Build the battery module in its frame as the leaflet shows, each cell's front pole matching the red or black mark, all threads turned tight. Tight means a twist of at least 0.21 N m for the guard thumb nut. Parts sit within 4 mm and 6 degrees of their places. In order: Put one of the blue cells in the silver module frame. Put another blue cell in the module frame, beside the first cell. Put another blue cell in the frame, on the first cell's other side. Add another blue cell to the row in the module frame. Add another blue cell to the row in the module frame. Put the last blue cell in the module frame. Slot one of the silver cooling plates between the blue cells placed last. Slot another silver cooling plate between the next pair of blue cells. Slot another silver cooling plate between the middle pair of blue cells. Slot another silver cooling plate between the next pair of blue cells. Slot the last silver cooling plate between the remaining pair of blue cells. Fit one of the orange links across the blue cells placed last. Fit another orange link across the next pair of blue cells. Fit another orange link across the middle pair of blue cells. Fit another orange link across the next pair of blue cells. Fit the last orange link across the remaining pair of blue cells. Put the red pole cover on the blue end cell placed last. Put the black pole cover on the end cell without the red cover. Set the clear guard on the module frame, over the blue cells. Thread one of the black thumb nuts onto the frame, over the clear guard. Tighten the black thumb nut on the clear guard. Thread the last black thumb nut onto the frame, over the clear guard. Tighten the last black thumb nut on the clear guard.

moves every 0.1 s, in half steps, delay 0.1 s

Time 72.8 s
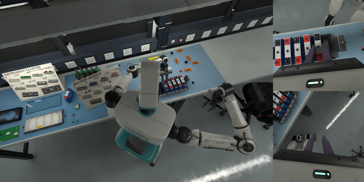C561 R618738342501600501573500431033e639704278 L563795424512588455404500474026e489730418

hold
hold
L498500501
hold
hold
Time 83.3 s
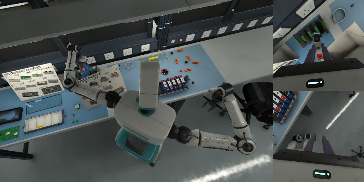C561 R618738342501600501573500431033e639704278 L378765457499600504598502479026e385706378

L589484556502498499500
L592488553
L595490548500498500500
L597492542498498501500
L599496540498498501500
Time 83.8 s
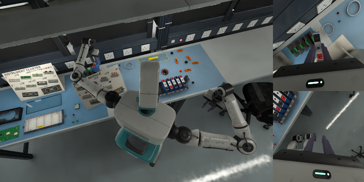C561 R618738342501600501573500431033e639704278 L403762471498600504598503481026e393711394

L599500536497496499500e544508555
L600502533497496499500
L601502529497496499500
L605506521497496499500
L605506515497494499500
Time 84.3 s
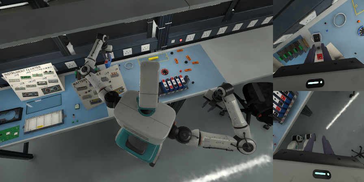C561 R618738342501600501573500431033e639704278 L431763480498600501599502485026e407714409

L605504510498494501500
L607500503497494499500
L606500495497494499500
L604498489499492498500e549504525
L604498483499492498500e548500523
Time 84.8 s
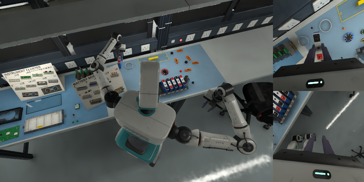C561 R618738342501600501573500431033e639704278 L459765481498600498600502491026e422716419

L605496474499492498500e548498522
L603496468497492499500
L599494462499492498500
L597494456499490498500
L596492452499490498500e540490512
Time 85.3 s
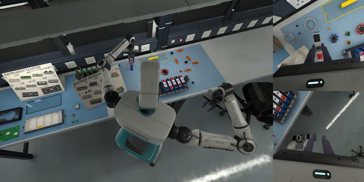C561 R618738342501600501573500431033e639704278 L487765473499600498600501499026e435717424

L592490449499492498500e540482512
L589488444500492500500e541486509
L587488438500490500500e543484508
L585486434501490497500e545486508
L583486433501490497500e544486506
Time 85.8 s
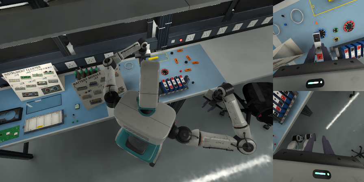C561 R618738342501600501573500431033e639704278 L512763458499600498600501509026e446715427

L580486430499490498500e546478505
L577486429500490500500e551482501
L577486429502490499500e559490501
L579488428502490499500e564492497
L579486428499490498500e568486494
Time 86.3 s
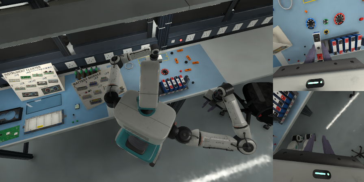C561 R618738342501600501573500431033e639704278 L534761439500600499598500518026e460711428

L577490429500490500500e566474490
L568510438502492499500e557480489
L556532449501494497500e547504490
L532544470499496498500e530518494
L511540490
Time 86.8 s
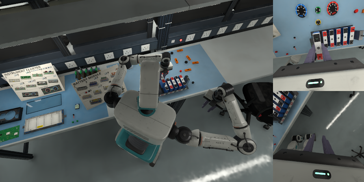C561 R618738342501600501573500431033e639704277 L552764422500600500597500526026e477708425

L500522500
hold
hold
hold
hold
L500512500
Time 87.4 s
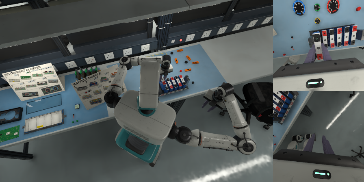C561 R618738342501600501573500431033e639704278 L553769422501600500597499526026e478711425

L499528498
L499546498
L499556498
L499558498
L501552497
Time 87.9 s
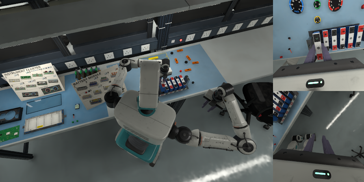C561 R618738342501600501573500431033e639704278 L553781422501600500597499526026e477716425

L500546500
L500540500
L499532498
L500526500e504506499
L500520500
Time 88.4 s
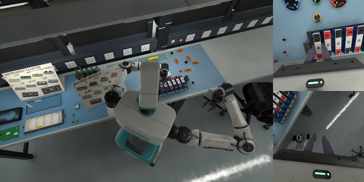C561 R618738342501600501573500431033e639704278 L553793422501600500597499526026e477723424

L500514500500498500500
L500508500
hold
hold
L500500500500500500510
L500500500500500500507
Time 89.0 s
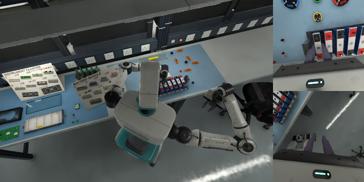C561 R618738342501600501573500431033e639704278 L553796422500600500596500527026e477724424

hold
hold
hold
hold
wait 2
L500480500
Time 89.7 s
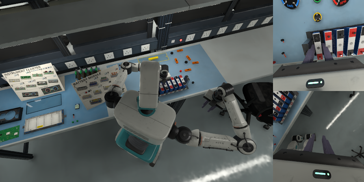C561 R618738342501600501573500431033e639704278 L553796422500600500596500527033e477724424

L500458500
L500428500
L496408501
L482400504e484448508
L462408507503500501500e470448510
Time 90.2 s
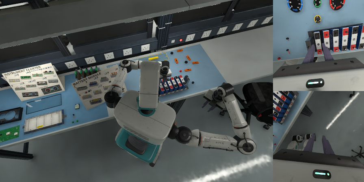C561 R618738342501600501573500431033e639704278 L552781422501600500596500527033e477718425

L435426514505502502500
L414446519505502502500
L403460521505500502500
L400466522505500502500
L398466523505502502500
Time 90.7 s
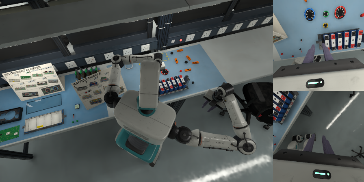C561 R618738342500600501573500431033e639704277 L534763426500600505597499526033e460709428

L398466523506502504500
L398468523506500504500e407470481
L398470523506500504500e404466474
L397470521506502504500e407482469
L397472521505502502500e414496464
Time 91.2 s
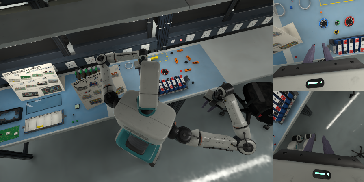C561 R618738342500600501573500431033e639704278 L506754432498599511597499525033e434703424

L398472523505500502500e416500459
L398474523506500504500
L396474523508500504500
L396474523508500504500
L396474523506502504500
